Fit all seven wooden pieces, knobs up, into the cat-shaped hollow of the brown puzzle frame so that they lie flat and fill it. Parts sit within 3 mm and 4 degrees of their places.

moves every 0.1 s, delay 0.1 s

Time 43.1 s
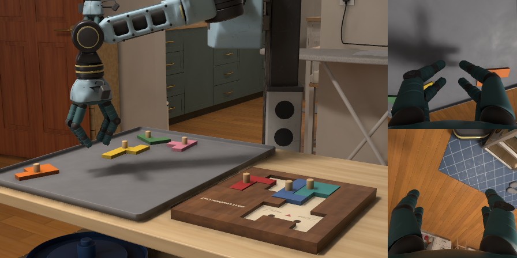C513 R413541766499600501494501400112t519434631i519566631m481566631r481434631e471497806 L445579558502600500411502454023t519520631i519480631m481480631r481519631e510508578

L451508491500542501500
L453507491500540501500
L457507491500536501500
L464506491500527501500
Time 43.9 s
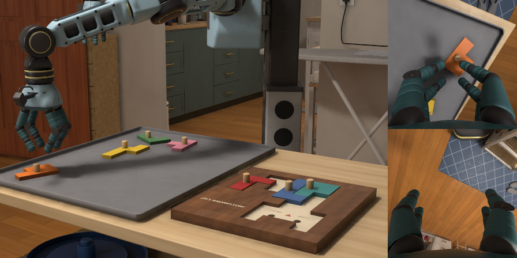C513 R413541766499600501494501400112t519434631i519566631m481566631r481434631e471497806 L419581555500600500405500531023t519520631i519480631m481480631r481519631e479509590

L495504494500500500500
hold
L494505495
L491509497501500499500
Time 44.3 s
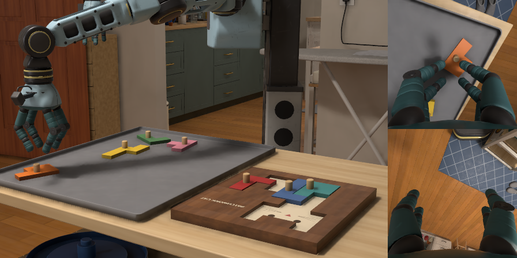C513 R413541766499600501494501400112t519434631i519566631m481566631r481434631e471497806 L419581555499600499405500531023t519520631i519480631m481480631r481519631e479509590

L488514500
L489517499
L491518496
L493519494
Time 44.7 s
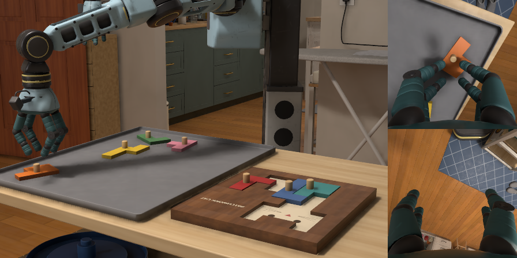C513 R413541766499600501494501400112t519434631i519566631m481566631r481434631e471497806 L417584556500600500405500531023t519520631i519480631m481480631r481519631e477511591

L494520493i500501500m500501500r500499500
L493518493t500496499i500507498m500507498r500493498
L493514493t500496500i500505500m500505500r500496500
L493510493i500505500m500504500r500496500
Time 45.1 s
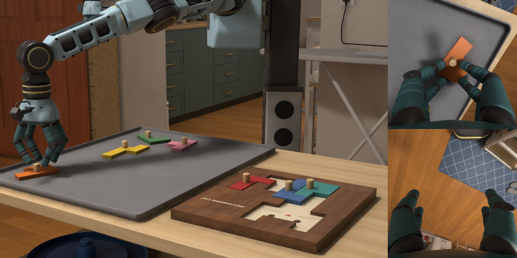C513 R413541766499600501494501400112t519434631i519566631m481566631r481434631e471497806 L417590556500600500405500531018t519518630i519483631m481483630r481516630e475515594

L493507493t500497501i500503501m500503501r500498501
L493506493t500497501i500504501m500504501r500497501
Lt500496500i500505500m500504500r500496500
Lt500498499i500503499m500502499r500499499
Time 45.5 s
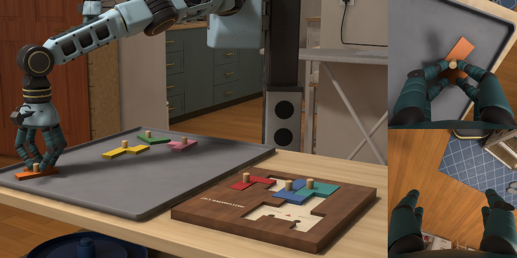C513 R413541766499600501494501400112t519434631i519566631m481566631r481434631e471497806 L417591557499600500405500531012t519515631i519486631m481487631r481514631e474515594

Lt500488495i500519491m500517492r500484492
Lt500479489i500531480m500529482r500472483
L493502492t500476487i500535476m500530479r500469480
L493495493t500478488m500526482r500474483
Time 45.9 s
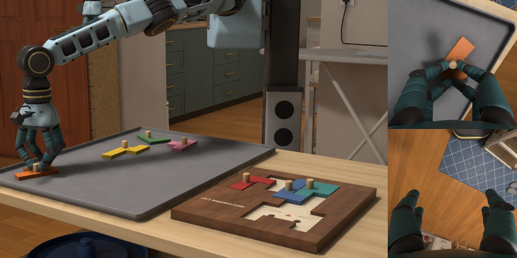C513 R413541766499600501494501400112t519434631i519566631m481566631r481434631e471497806 L417591557499600500405500531007t519512630i519489631m481496628r481506628e474515594

L494486493t500478488i500534478r500474483
L494476494
L495471494501500499500i500534477
L495475495
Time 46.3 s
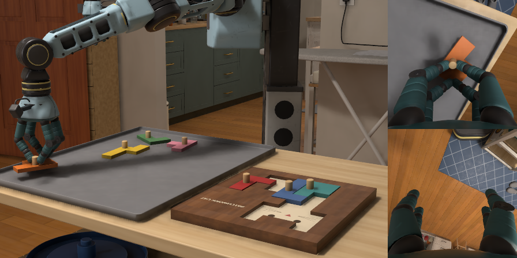C513 R413541766499600501494501400112t519434631i519566631m481566631r481434631e471497806 L417586556499600500405500531007t519512630i519489631m481496628r481505628e476512592

L495483495
L495493495
hold
hold
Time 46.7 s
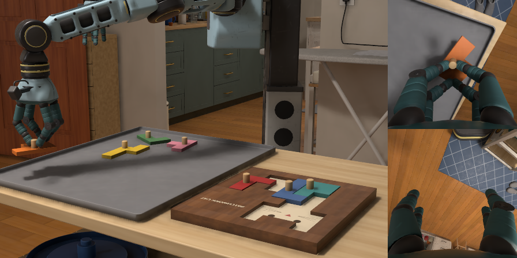C513 R413541766499600501494501400112t519434631i519566631m481566631r481434631e471497806 L417577556500600500405500531007t519512630i519489631m481496628r481505628e479508590

hold
B498501501
B491506503
L495503494 B482512506
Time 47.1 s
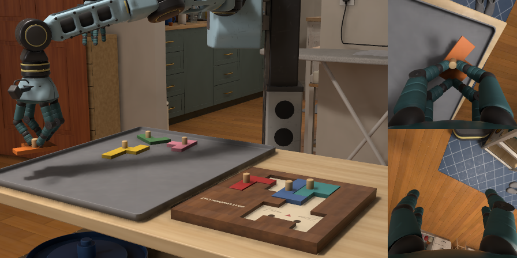C513 R413542765500600501494501400112t519434631i519566631m481566631r481434631e472497805 L419577555500600500405500530007t519512630i519489631m481496628r481505628e481508589

B473518509
B464524511
B456529513
B450533516
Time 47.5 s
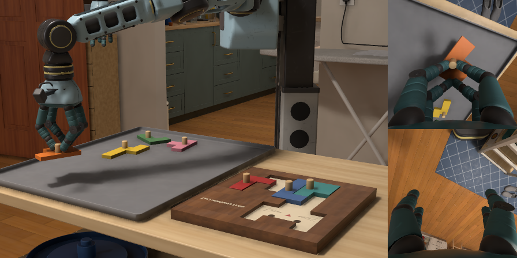C513 R423541752499600501497501400112t519434631i519566631m481566631r481434631e478496797 L436577543500600500404500527007t519512630i519489631m481496628r481505628e493508580

B447534519
B446534521
L495503496 B446534522
B447533521
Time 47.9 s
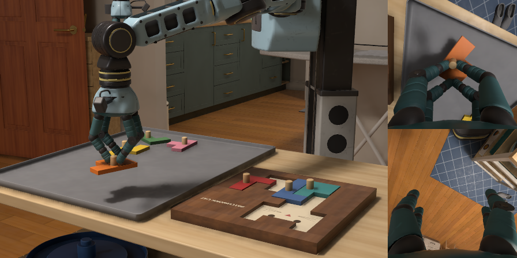C513 R444541728499600501503501400112t519434631i519566631m481566631r481434631e496497777 L468578520500600500402500522007t519512630i519489631m481496628r481505628e522508562

R498502501 B450531520
B454529519
B460525517
B467521513
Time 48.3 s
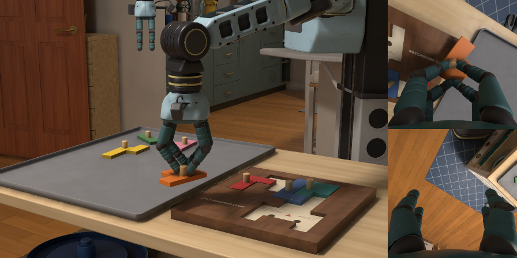C513 R465541708499600501509501400112t519434631i519566631m481566631r481434631e514497759 L500577502499600500401499516007t519512630i519489631m481496628r481505628e552508546

B474517510
B483511507
B492505503
hold
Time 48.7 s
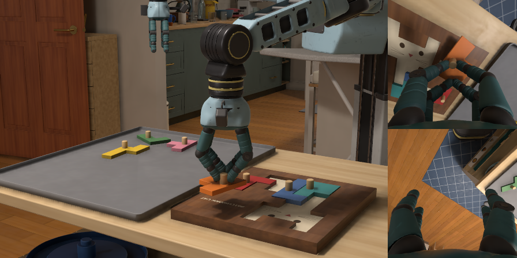C513 R474541699499600501511501401112t519434631i519566631m481566631r481434631e523497749 L515578493500600500401499514007t519512630i519489631m481496628r481505628e568508538

hold
hold
hold
hold
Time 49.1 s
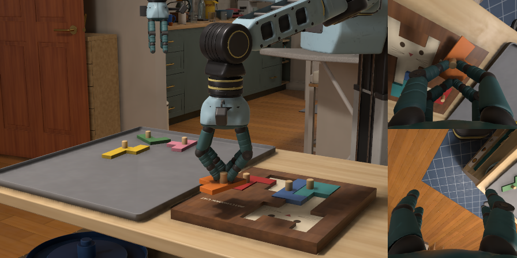C513 R473542699499600501511501401112t519434631i519566631m481566631r481434631e523497749 L514577494500600500401500514007t519512630i519489631m481496628r481505628e569508538

hold
hold
hold
R498501498 L511502489500498498500
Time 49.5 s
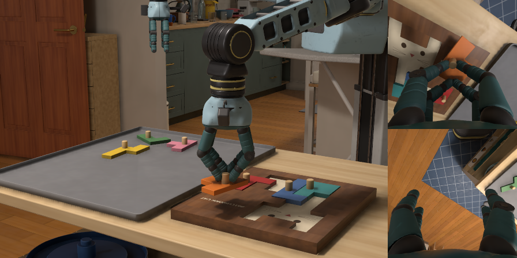C513 R473541699499600501511501401112t519434631i519566631m481566631r481434631e524497749 L515577494500600500401500514007t519512630i519489631m481496628r481505628e569508538

L528501482500495497500
L548501475500492496500
L559503471501490495500
L559505472501490495500
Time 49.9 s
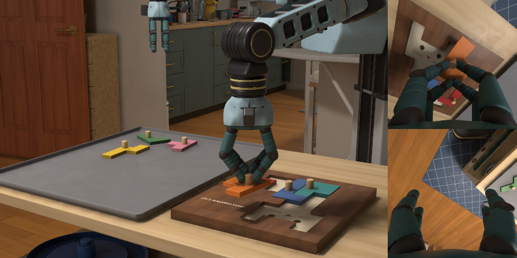C513 R474541699499600501511501401112t519434631i519566631m481566631r481434631e524497749 L527577489503600499400503507007t519512630i519489631m481496628r481505628e577507535

L551507476501490495500
L536509481501492495500
R497502499 L523512486501495496500
L511517490
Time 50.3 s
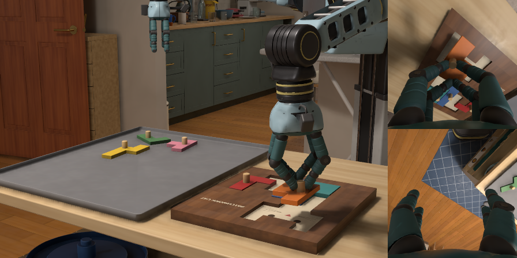C513 R474541699499600501511501401112t519434631i519566631m481566631r481434631e524497749 L546578482508600500400508495007t519512630i519489631m481496628r481505628e589507532

L503522493501499498500
L499523494
L498520495
L498514495t500478489i500535476
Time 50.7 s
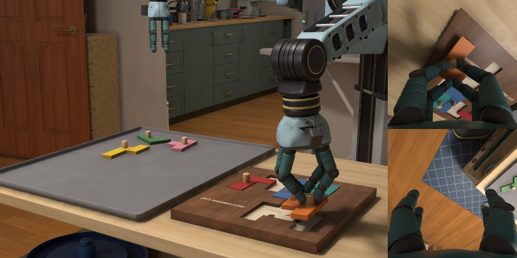C513 R474541699499600501511501401112t519434631i519566631m481566631r481434631e524497749 L548584481509600500401509494007t519512630i519489631m481496628r481505628e587508532

hold
hold
hold
L497506494
L497508493
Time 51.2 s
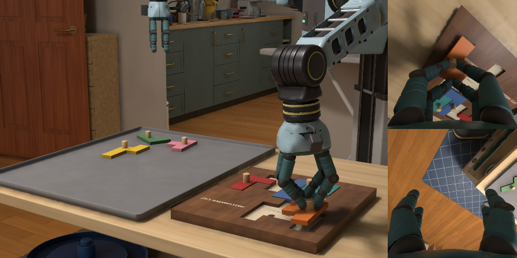C513 R474541699499600501511501401112t519434631i519566631m481566631r481434631e524497749 L548585481509600500401509494007t519512630i519489631m481496628r481505628e586509532

L497510494
L498510494500499500500
L498509494
hold
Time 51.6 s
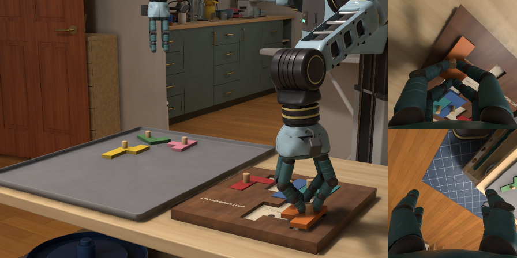C513 R474541699499600501511501401112t519434631i519566631m481566631r481434631e524497749 L547587481509600500401509494007t519512630i519489631m481496628r481505628e586509533

L495506494
L493505493
L493505493
L496506493
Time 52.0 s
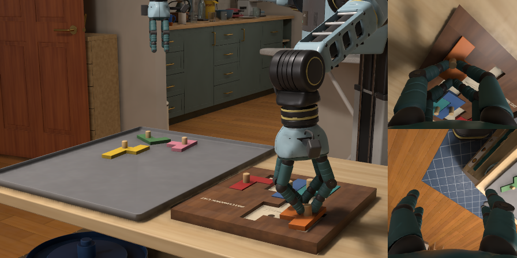C513 R474541699499600501511501401112t519434631i519566631m481566631r481434631e524497749 L547587481509600500401509493007t519512630i519489631m481496628r481505628e585510533

L497507494501500501500
L498509494501500503500t500479489
L498509494502500505500
L499510494502500505500
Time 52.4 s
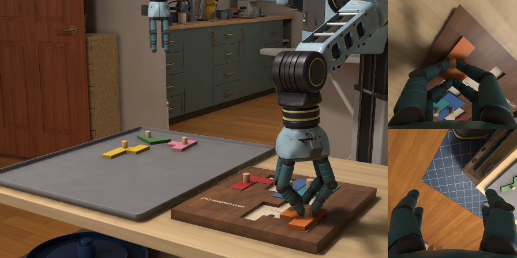C513 R474541699499600501511501401112t519434631i519566631m481566631r481434631e523497749 L547588481507600499400507493007t518512630i519489631m481496628r481505628e585510533

L499510493
L499510493501500502500
hold
Li500537474m500527481r500473482
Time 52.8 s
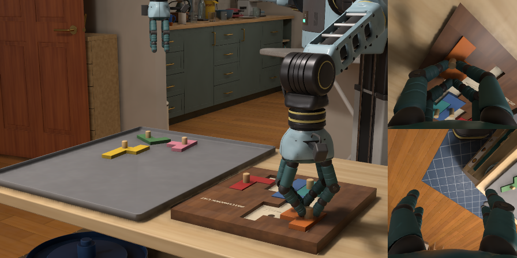C513 R474541699499600501511501401112t519434631i519566631m481566631r481434631e523497749 L547589481502600500400502493007t518511629i519488631m481496628r481505628e588510532

hold
hold
L497502492503499498500
L495496491505498495500
L495494491505498491500
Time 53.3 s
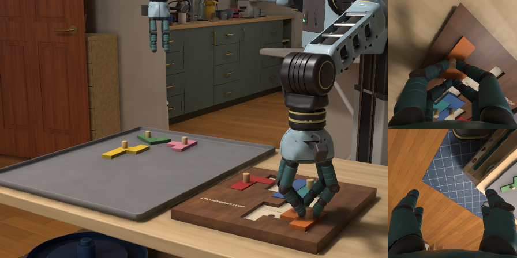C513 R474541699499600501511501401112t519434631i519566631m481566631r481434631e523497749 L547588480504600502400504492007t518511630i519489631m481496628r481505628e586510533

L496495493503499489500
hold
hold
hold
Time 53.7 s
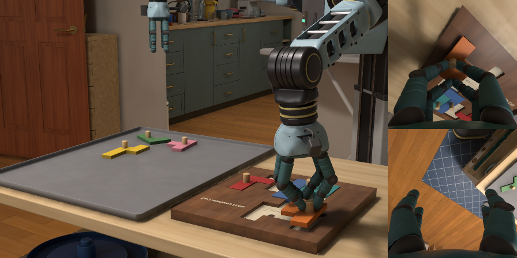C513 R473541699499600501511501401112t519434631i519566631m481566631r481434631e524497749 L547585481512599504401513492007t518511630i519489631m481496628r481505628e580511534

hold
hold
hold
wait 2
L498504492
